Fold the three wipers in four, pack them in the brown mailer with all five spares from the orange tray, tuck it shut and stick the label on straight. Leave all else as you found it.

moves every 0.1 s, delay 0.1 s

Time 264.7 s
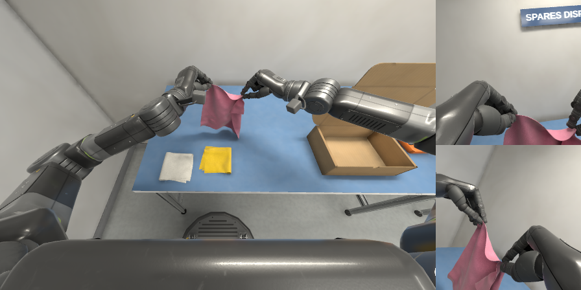C557 R524583356441575530453437562000t514541625i516553626m506545563r490543556l478542551e625555279 L492575356554561558518559421000t517452623i523446627m505458623r487453622l472451610e399588289 E500554

R496503499e497488506 L499484499501510514500
R492503498e500515503 L500484498501510514500
R491501497e500533500 L501485498501510513500
R493501497e501535498 L501486498501509512500
R495500498e499525499 L501486499501509512500
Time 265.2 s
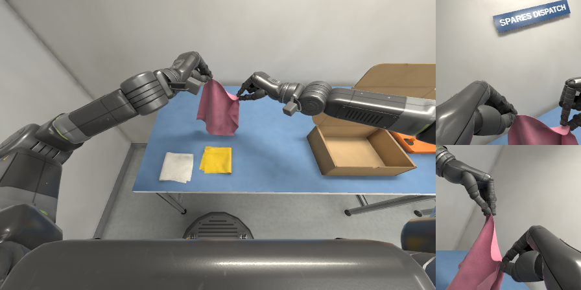C557 R520585356438573528451436559000t514541625i516553626m506545563r490543556l478542551e623552282 L492568356546574550488561422000t517452623i523445627m505458623r487453622l472451610e394574293 E500554

R494500498e497519501 L502488498501508511500
R493499498e497516501 L501490499501507510500
R493499498e497512502 L501492498501507509500
R494499499e497509502 L501492498501506508500
Re498507501 L501494498501504506500
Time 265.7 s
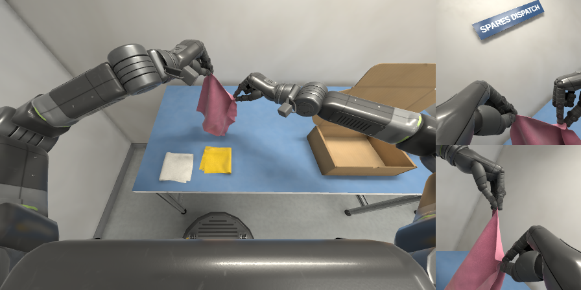C557 R518585355438573528451436559000t514541625i516553626m506545563r490543556l478542551e622562282 L492563355538580546467558426000t517452623i523445627m505458623r487453622l472451610e393563295 E500554

hold
L500499499
hold
hold
hold
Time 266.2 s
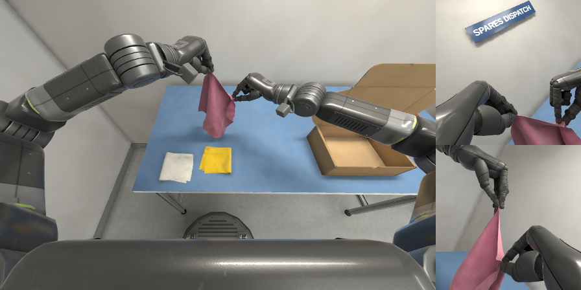C557 R517585355438573528451436559000t514541625i516553626m506545563r490543556l478542551e621564282 L493562355535582545461557427000t517452623i523445627m505458623r487453622l472451610e393561295 E500554

hold
L500499498
hold
hold
L500499499
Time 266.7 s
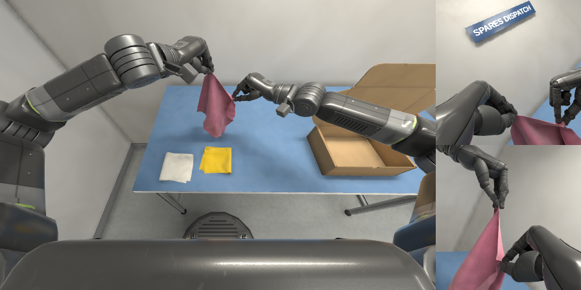C557 R517585355438573528451436559000t514541625i516553626m506545563r490543556l478542551e622564282 L493562355535582545461557427000t517452623i523445627m505458623r487453622l472451610e393561295 E500554

hold
hold
hold
hold
hold
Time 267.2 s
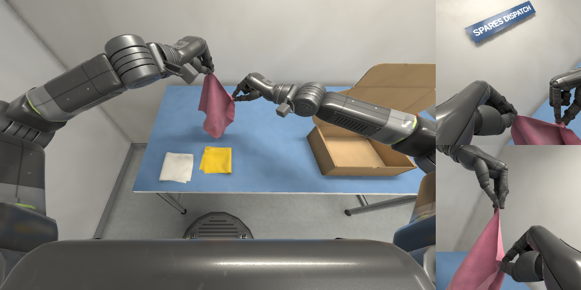C557 R517585355438573528451436559000t514541625i516553626m506545563r490543556l478542551e622564282 L493562355535582545461557427000t517452623i523445627m505458623r487453622l472451610e393561295 E500554

hold
hold
hold
hold
Ri510457471
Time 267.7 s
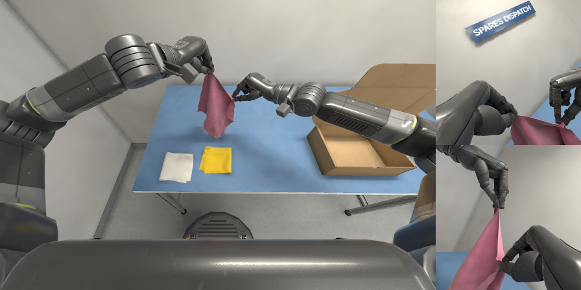C557 R517585355438573528451436559000t514541625i516553626m506545563r490543556l478542551e622564282 L493562355535582545461557427000t517452623i523445627m505458623r487453622l472451610e393561295 E500554

hold
hold
hold
hold
hold
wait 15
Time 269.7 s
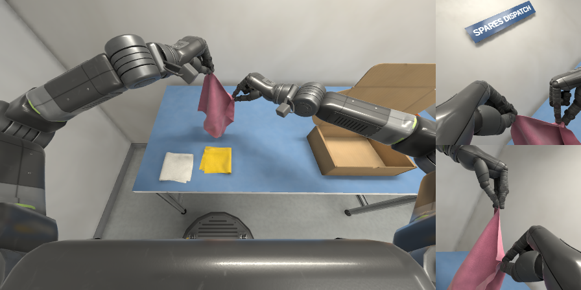C557 R517585355438573528451436559000t514541625i516553626m506545563r490543556l478542551e622564282 L493562355535582545461557427000t517452623i523445627m505458623r487453622l472451610e393561295 E500554

hold
hold
hold
hold
Rt506541476i509459474r500500501
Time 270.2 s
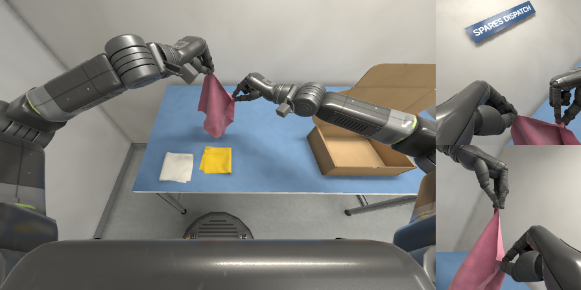C557 R517585355438573528451436559000t514541625i516553626m506545563r490543556l478542551e622564282 L493562355535582545461557427000t517452623i523445627m505458623r487453622l472451610e393561295 E500554

Rt504526486i505473486m500499504r500498504l500500502
Rt502503497i501497497m500500506r500496505l501497504
Rt501492499i499509499m500498508r500498508l500499506
Rt500491500i498510500m500499507r500499506l500499504
Rt500490500i498510500m500499504l500500502
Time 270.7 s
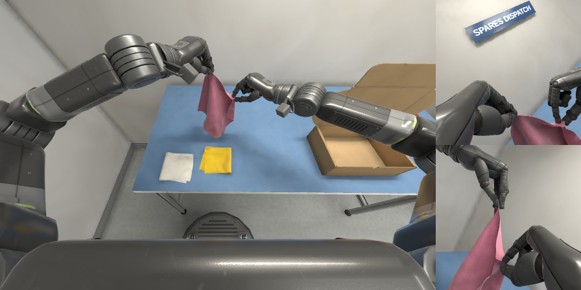C557 R517585355438573528451436559000t515539624i517555625m506544569r490540561l478540555e622564282 L493562355535582545461557427000t517452623i523445627m505458623r487453622l472451610e393561295 E500554

Rt499496500i499504500m500500502r500500502l500500502
Rm500501501
Ri500499501l501500502
Rt500501500
Ri500499500
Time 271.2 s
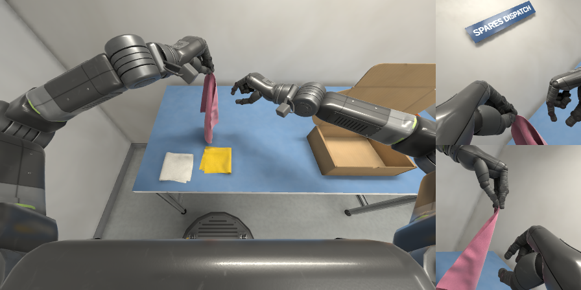C557 R517585355438573528451436559008t514530624i515563625m506544574r490540566l478540558e622564282 L493562355535582545461557427000t517452623i523445627m505458623r487453622l472451610e393561295 E500554

Rl500499501
hold
hold
hold
R499499498
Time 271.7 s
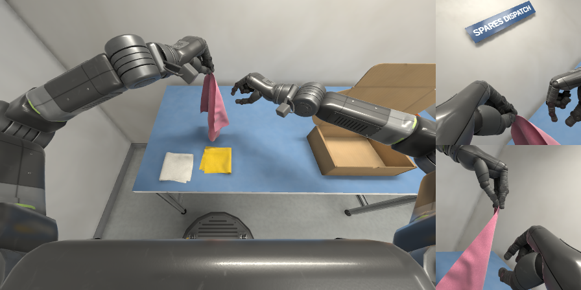C557 R517585355438573528451436559007t515531624i515562625m506544574r490540566l478539560e622564282 L493562355535582545461557427000t517452623i523445627m505458623r487453622l472451610e393561295 E500554

hold
hold
hold
hold
R499499499
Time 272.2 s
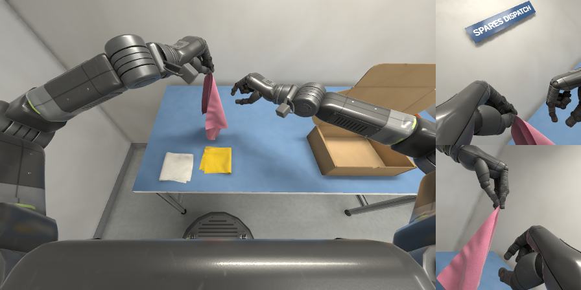C557 R517585355438573528451436559007t515531624i515562625m506544574r490540566l478539560e622564282 L493562355535582545461557427000t517452623i523445627m505458623r487453622l472451610e393561295 E500554

R502498497t501494500i500506500
R507497495
R511497493i499506500
R510498493t500497500
R507499493i500502500
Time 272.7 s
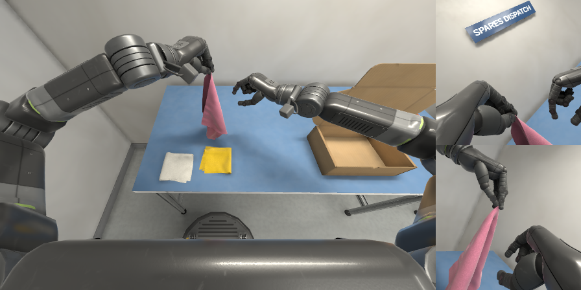C557 R519585354438573528451436559015t515526624i515568625m506544574r490540566l478539560e623562280 L493562355535582545461557427000t517452623i523445627m505458623r487453622l472451610e393561295 E500554

R506500494499501501500
R505501494498503502500
R505502493498504504500
R506502493497505505500
R506502494497506506500
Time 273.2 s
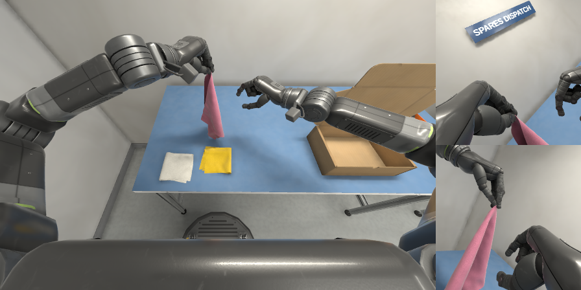C557 R522585352437572529454436561017t515524624i515569625m506544574r490540566l478539560e626565276 L493562355535582545461557427000t517452623i523445627m505458623r487453622l472451610e393561295 E500554

R505504494495508507500
R504505494495510509500
R504506494494511510500
R504506494494512511500
R504507494493513511500
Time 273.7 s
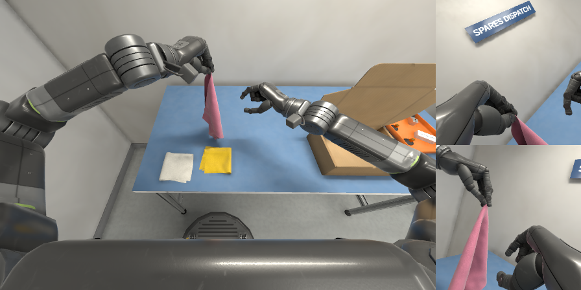C557 R525587349433567532470436571017t515524624i515570625m506544574r490540566l478539560e625581268 L493562355535582545461557427000t517452623i523445627m505458623r487453622l472451610e393561295 E500554

R504508495493514512500
R503508495493514513500
R502508494493514513500
R501509494492514512500
R500509494493513512500
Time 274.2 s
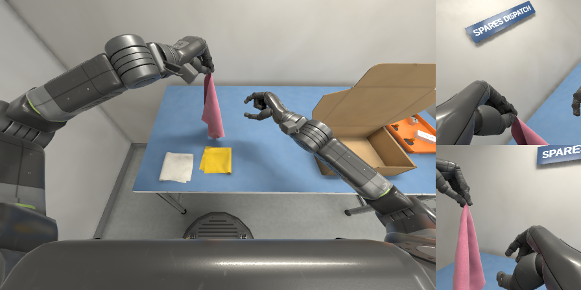C557 R527591347428557540500442582017t515524624i515570625m506544574r490540566l478539560e617602257 L493562355535582545461557427000t517452623i523445627m505458623r487453622l472451610e393561295 E500554

R499509494493513512500
R499509494494512511500
R499508494494511510500
R499508494494511509500e471522484
R499508494494511509500e470520484
